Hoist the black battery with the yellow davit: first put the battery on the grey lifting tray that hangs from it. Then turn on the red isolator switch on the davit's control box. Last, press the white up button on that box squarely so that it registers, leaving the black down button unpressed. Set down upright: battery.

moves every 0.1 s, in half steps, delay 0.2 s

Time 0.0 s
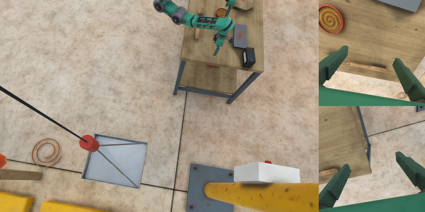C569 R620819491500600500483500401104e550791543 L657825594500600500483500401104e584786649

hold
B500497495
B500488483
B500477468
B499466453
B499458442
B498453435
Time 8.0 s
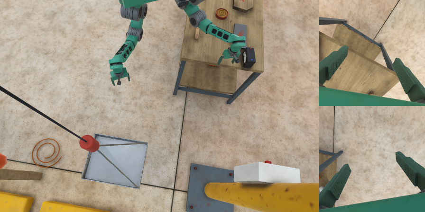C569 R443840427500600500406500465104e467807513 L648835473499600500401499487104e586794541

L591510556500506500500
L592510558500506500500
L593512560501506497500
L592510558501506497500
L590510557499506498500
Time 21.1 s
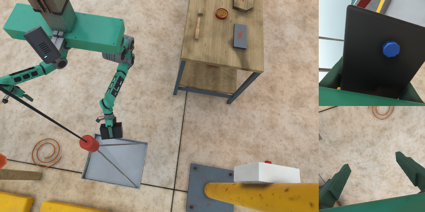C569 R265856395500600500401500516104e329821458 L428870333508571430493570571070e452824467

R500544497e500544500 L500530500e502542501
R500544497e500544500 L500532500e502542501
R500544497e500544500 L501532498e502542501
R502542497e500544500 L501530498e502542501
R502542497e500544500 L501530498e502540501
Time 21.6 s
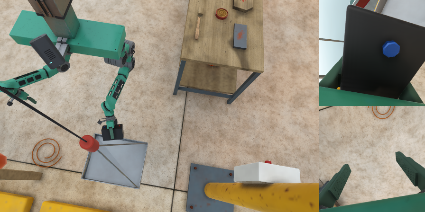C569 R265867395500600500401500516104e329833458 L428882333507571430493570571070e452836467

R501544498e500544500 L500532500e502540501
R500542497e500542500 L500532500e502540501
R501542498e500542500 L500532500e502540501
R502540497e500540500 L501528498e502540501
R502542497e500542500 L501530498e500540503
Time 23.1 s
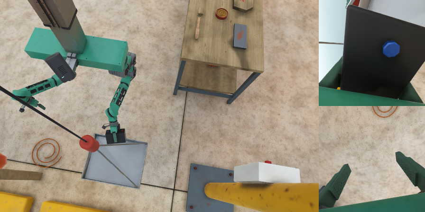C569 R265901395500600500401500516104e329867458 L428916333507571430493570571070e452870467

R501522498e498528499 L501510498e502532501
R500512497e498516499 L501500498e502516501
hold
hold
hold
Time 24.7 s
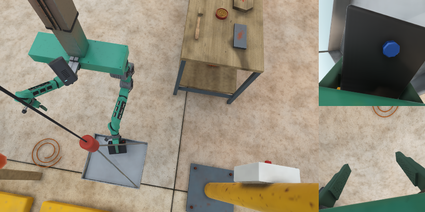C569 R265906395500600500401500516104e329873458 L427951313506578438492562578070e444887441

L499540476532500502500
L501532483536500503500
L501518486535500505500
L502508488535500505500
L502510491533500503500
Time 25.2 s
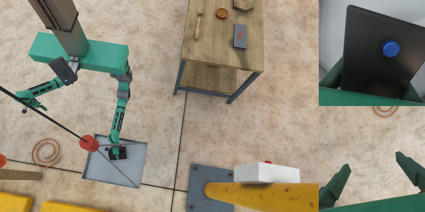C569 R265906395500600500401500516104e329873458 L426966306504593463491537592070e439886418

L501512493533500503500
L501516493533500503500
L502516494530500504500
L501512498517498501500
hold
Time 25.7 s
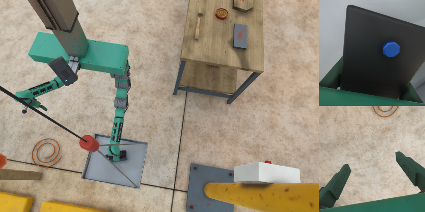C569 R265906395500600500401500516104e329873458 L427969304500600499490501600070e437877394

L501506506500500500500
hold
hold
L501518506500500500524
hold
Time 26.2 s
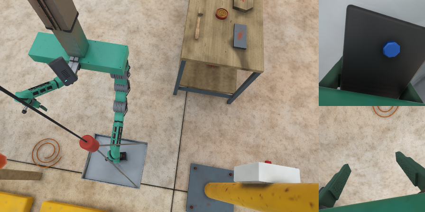C569 R265906395500600500401500516104e329873458 L427969303500600500490500599070e437876392

hold
hold
hold
L501504506
L499498504
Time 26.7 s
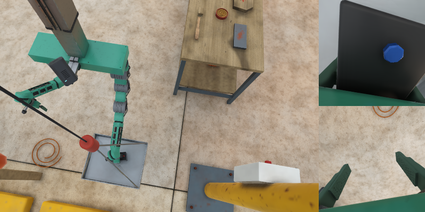C569 R265906395500600500401500516104e329873458 L427971303500600500490500599090e437876392

L499474502
L500448500
L502424501
L502406504
L505398517
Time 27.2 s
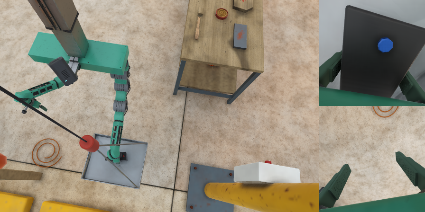C569 R265906395500600500401500516104e329873458 L427963303500600500490500599094e438876395

L508404535
L517418562
L524434586
L528446597
L528448599
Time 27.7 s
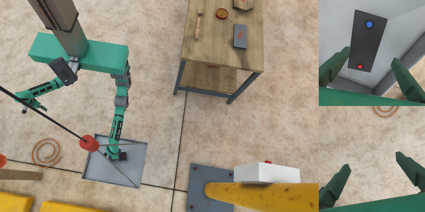C569 R265906395500600500401500516104e329873458 L429939313500600499490501599094e440876410

L528450599
L530450601e510486593
Re502498501 L531450599e509478592
L535450597501500498469
L548450590499500494500
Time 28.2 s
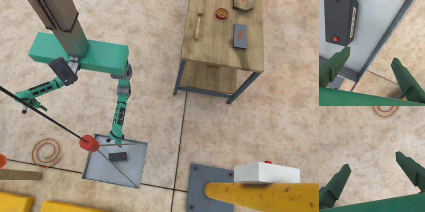C569 R265906395500600500401500516104e329873458 L436925339500600499490501599094e442874435

L563450578497500490500e497494574
Re498502499 L582450558495500483500e492510555
L599452536492500475500
L612454513488500470500
L617460498487500469500
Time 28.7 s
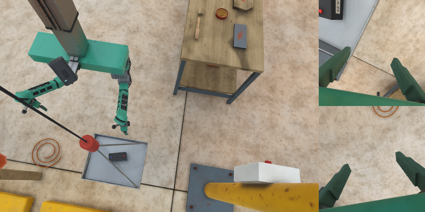C569 R265906395500600500401500516104e329873458 L453911358509599495490506599086e441873453

L596472495490500474500
L571478495492500481500
L538488497496500489500
hold
hold
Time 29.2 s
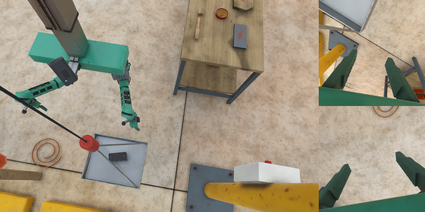C569 R265906395500600500401500516104e329873458 L476902358529594485493518598063e438874455

L500502500
hold
hold
L499502502
L500504503
L500504503
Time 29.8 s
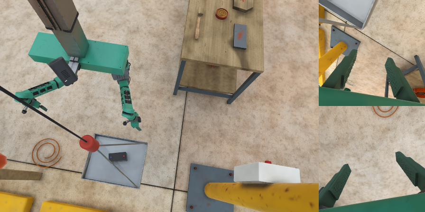C569 R265906395500600500401500516104e329873458 L477902358530594485493518598063e438874455

L500502503
hold
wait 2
L501500498
L507498495500500497500
L516496492498502493500
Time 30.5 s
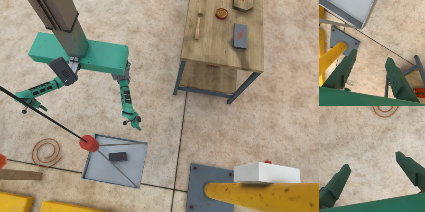C569 R265906395500600500401500516104e329873458 L477903359530594485493518598063e438874456

L524494489497504490500
L534492483497506488500
L543488478498508483500
L554482474496508479500
L562476470497510475500e500502484
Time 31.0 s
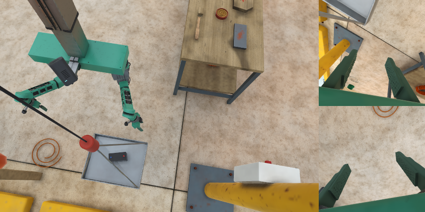C569 R265906395500600500401500516104e329873458 L484901355539590482499520598063e438875453

L569472468497512472500e501500483
L577464464495514468500e501504480
L584458462496514463500e503508477
L588448460498514460500e506506474
L593438457499516456500e505504471
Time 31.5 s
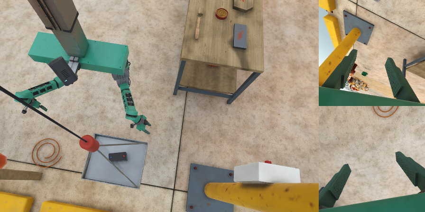C569 R265906395500600500401500516104e329873458 L501894347556579475514521597063e439876448

L595430458501516454500e508504471
L595420458502516450500e509504469
L595410458504518447500e512502469
L589402459507518444500e513502467
L587392459506516441500e516502467
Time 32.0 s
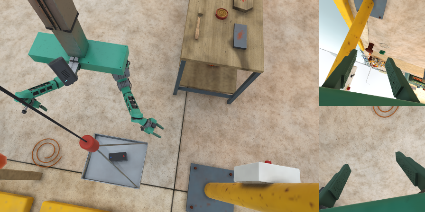C569 R265906395500600500401500516104e329873458 L526876336579551466534510593063e442877439

L580386461509516438500e517500465
L573382463512516438500e522498466
L564378464516514436500e523496465
L555376467517514434500
L543378468519512431500
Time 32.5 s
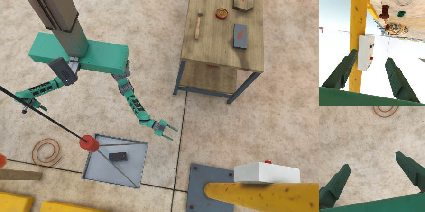C569 R265906395500600500401500516104e329873458 L548847326589508456545479587063e447877429

L532384469521510432500
L522388469524510432500
L515396471525510433500
L507406475527508432500
L499416476527506432500
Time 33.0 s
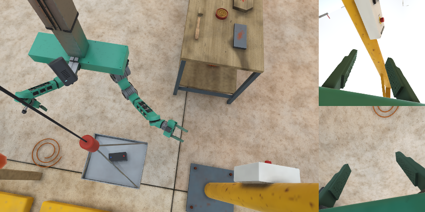C569 R265906395500600500401500516104e329873458 L558816318576466444527438574063e456874420

L493428477528506433500
L490440477528506436500
L488452480530506437500e541476484
Re502500501 L485466483530504437500e539472490
Re500504500 L487478487530504440500e537472492
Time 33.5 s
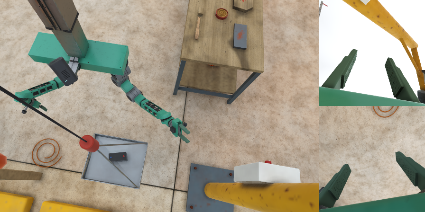C569 R265906395500600500401500516104e329873458 L557796311544445429485417554063e467869415

L488490490529504444500e540476491
L489498494528506446500
L491508498530506447500
L496516502530504450500
L498520506527504453500
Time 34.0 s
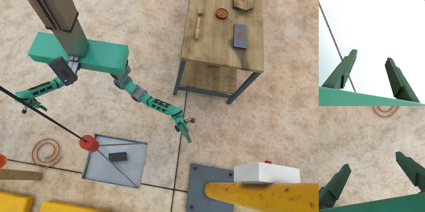C569 R265906395500600500401500516104e329874458 L554793309513452413443425533063e477863413

L500524510527504457500
L503526512524504460500
L506530515524504463500
L506528518522506466500
L508526519521504471500
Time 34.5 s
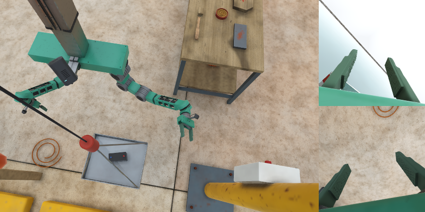C569 R265906395500600500401500516104e329874458 L554799311494473404417448520063e485859413

L509526517518504474500
L508524516516504477500
L507522516515504481500
L506516515512502484500
L506512512509502489500
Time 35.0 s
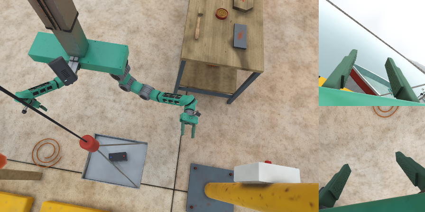C569 R265906395500600500401500516104e329874458 L556806316486492401407467516063e490855414

L504510508506502492500
L503506505
L502502501501500498500
hold
hold
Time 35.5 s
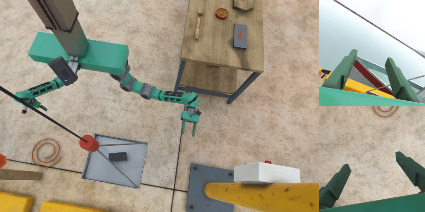C569 R265906395500600500401500516104e329874458 L557808318484500401405474515063e491854415

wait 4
B500502500
B500507500
B500515500
B500524500
B500533500
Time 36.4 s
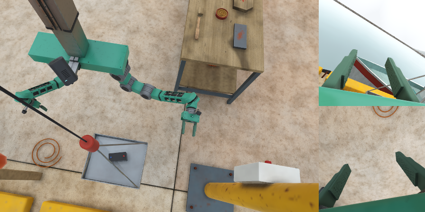C569 R267906395500600500401500516104e332874457 L558809318484500401405474515063e494854414

B500540500
B500546500
B500552500
B500558499
B501563499
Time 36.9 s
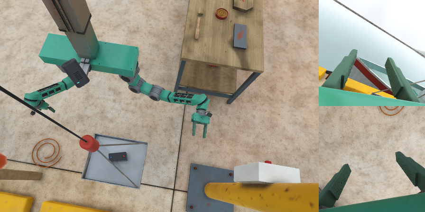C569 R288906391500600500401500516104e354874454 L579808315484500401405474515063e517854411

B501565500
B500568500
B500568500
B500569499
B500569499
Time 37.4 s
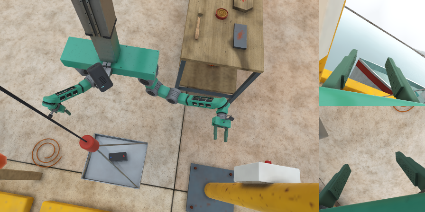C569 R323906385500600500401500516104e390874448 L614808308484500401405474515063e553854405

B500566500
L500498500 B500563500
B500560500
B501554500
B501548500
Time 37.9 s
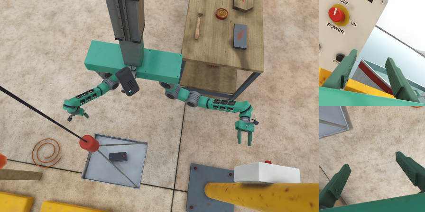C569 R359906380500600500401500516104e426874442 L651808302484500401405474516063e588854398

B500542499
B500536499
B500528500
B500520500
B500511500
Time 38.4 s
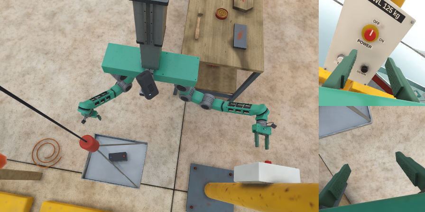C569 R383906376500600500401500516104e448874438 L674808298484500401405474516063e610854395

hold
hold
hold
hold
hold
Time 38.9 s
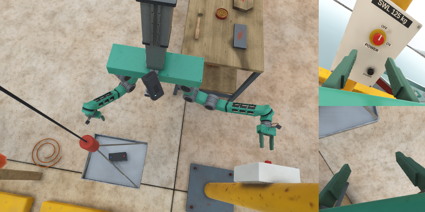C569 R386906375500600500401500516104e450874438 L678808297484500401405474516063e613854394

E498495
E490476
E480450
E473432
E475436
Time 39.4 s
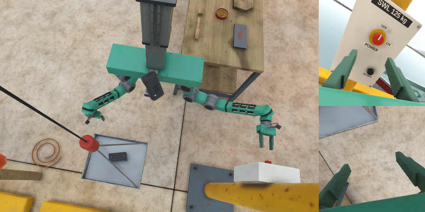C569 R386906375500600500401500516104e450874438 L678808297484500401405474516063e613854394

E484459
hold
hold
hold
hold
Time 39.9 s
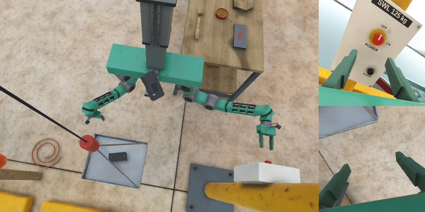C569 R386906375500600500401500516104e450874438 L678808297484500401405474516063e613854394

hold
hold
L494490480500500500497
L488480455
L481468432
L480468422
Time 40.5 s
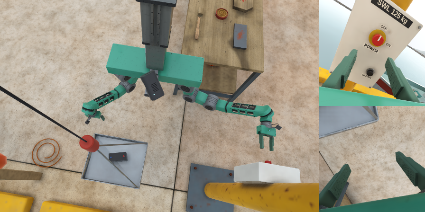C569 R386906375500600500401500516104e450874438 L676806291484500401405474516063e613852392

L480476422
L484490430
L488498443
L492498460
L498500480
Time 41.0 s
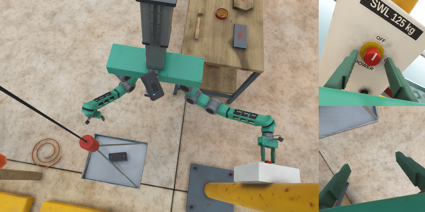C569 R386906375500600500401500516104e450874438 L672801273483500401405474516060e614847383

hold
hold
L500502500500500500460
L500500500500500500460
L500500500500500500460
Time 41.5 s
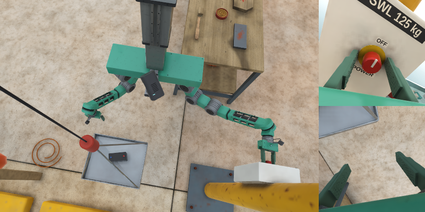C569 R386906375500600500401500516104e450874438 L672801271484500401405474516060e614846382

hold
L500500500500500500460
L500500500500500500460
L500500500500500500460
L500500500500500500465
hold
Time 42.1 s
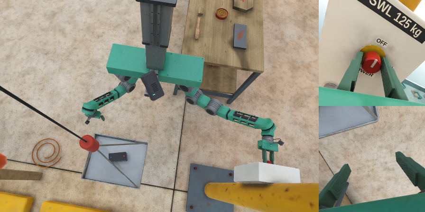C569 R387906375500600500401500516104e450874438 L672801271484500401405474516035e614846381

hold
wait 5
L497500501
hold
hold
hold
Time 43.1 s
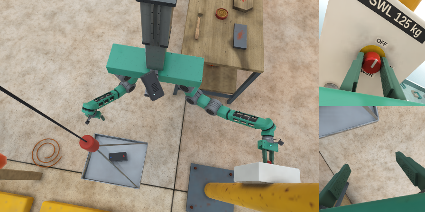C569 R387906375500600500401500516104e450874438 L672801271484500401405474516035e614846382

L498500499495500474500
L497500501491500445500
L498500499487500417500
L500500500484500399500
L500500500483500394500
L500500500482500391500
